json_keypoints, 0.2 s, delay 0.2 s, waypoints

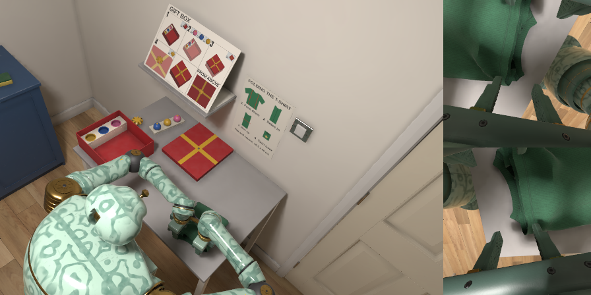R 414 -125 843, -1 1 -100, 98 19 0, 50. L 392 -15 842, 0 0 -100, -98 -18 0, 50. Base. Camera -43 -380 2097, 54 34 -77, 68 -72 16
{"right": {"points": [414.6, -126.4, 962.7, 379.4, -132.0, 842.9, 448.4, -118.9, 842.6]}, "left": {"points": [392.4, -15.4, 962.1, 357.6, -21.2, 842.1, 426.5, -8.5, 842.0]}, "base": [0.0, 0.0, 0.000]}

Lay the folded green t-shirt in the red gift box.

{"right": {"points": [416.0, -126.2, 952.5, 381.0, -131.8, 832.6, 449.9, -118.7, 832.3]}, "left": {"points": [393.9, -15.1, 952.0, 359.2, -20.9, 832.0, 428.1, -8.2, 831.9]}, "base": [-0.2, 0.0, 0.000]}
